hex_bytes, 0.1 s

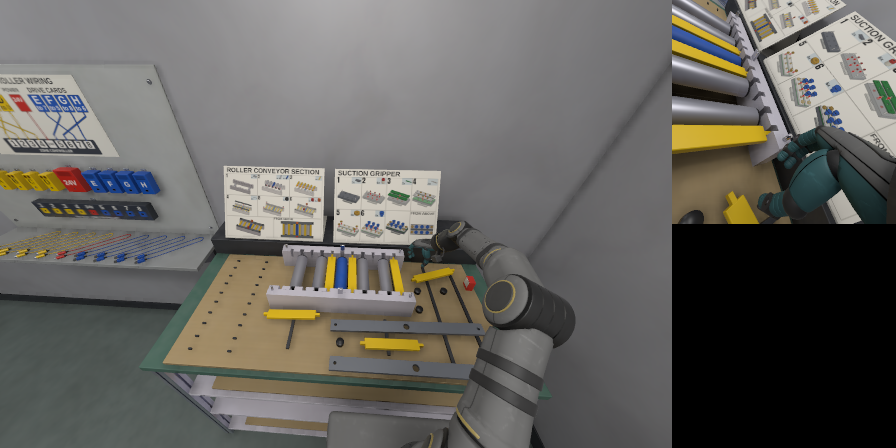R 295 593 573, 0 100 0, -51 0 86, 42, tips 12 12 104, 18 67 105, 4 67 105. Base. Camera 715, 0 60 80, 100 0 0

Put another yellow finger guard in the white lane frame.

72F7BA8518018068AA797800800800800800800800800800800800800
